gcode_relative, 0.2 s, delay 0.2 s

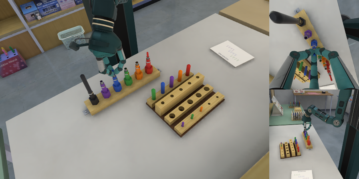R 318 -250 126, 0 0 -100, -47 88 0, 4, tips 0 -9 152, 9 5 152, -10 6 152. Camera 746 -411 546, -56 31 -77, 59 80 -11

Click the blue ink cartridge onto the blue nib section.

G91 G1 X-0.3 Y0.2 Z3.1 A0.0 B0.0 C0.0 S11.6
M100 (thumb) 0.0 -3.3 -0.8
M100 (index) 2.8 1.5 -0.8
M100 (middle) -3.0 1.6 -0.9
